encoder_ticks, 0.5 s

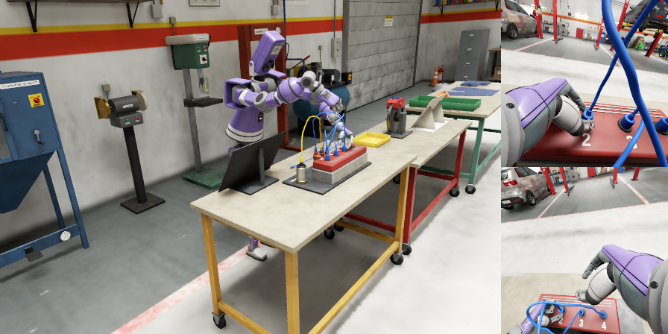R joints 102 28 -40 50 69 -80 43, 687 -194 396, -1 65 -76, 94 -24 -22, 15, tips 15 26 124, 15 67 125, 6 43 74, -10 41 66. L joints 92 18 -95 64 48 -25 96, 672 -44 142, 13 -66 -74, -98 -18 -2, 8, tips 18 -30 124, 17 -60 125, 7 -45 64, -10 -42 56. Torso joints 490. Base. Camera 1471 -1876 791, -59 72 -35, 79 61 -7
3207,2369,1588,2612,2831,1133,2541,15,15,26,124,15,67,125,6,43,74,-10,41,66,3097,2253,969,2771,2592,1765,3136,8,18,-30,124,17,-60,125,7,-45,64,-10,-42,56,490,0,0,2048

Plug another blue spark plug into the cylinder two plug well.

3210,2369,1589,2612,2831,1132,2541,15,15,26,124,15,68,125,6,44,74,-10,41,66,3098,2252,971,2773,2593,1758,3133,0,18,-58,113,21,-33,112,7,-45,64,-10,-42,57,489,0,0,2048
